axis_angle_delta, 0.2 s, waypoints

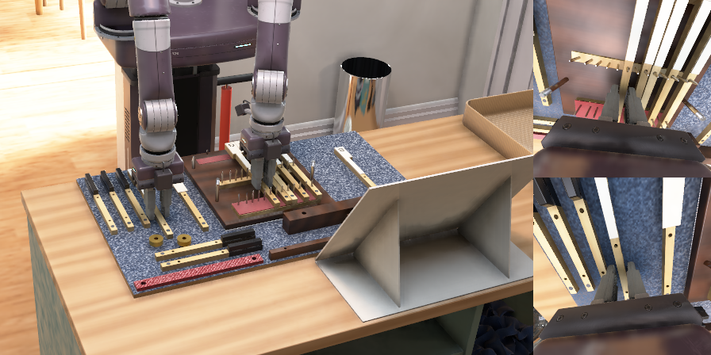R 461 -244 888, -1 0 -100, 1 100 0, 21. L 466 -13 916, 0 -1 -100, 1 100 -1, 16. Base. Camera 1899 -732 1919, -76 39 -53, 42 91 6

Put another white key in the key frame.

right position: 0.0 0.0 0.0; gripper: 0.0
left position: 0.0 0.0 0.0; rotation: 0.65 0.76 -0.05 0.1; gripper: 2.6
base: 0.0 0.0 0.0
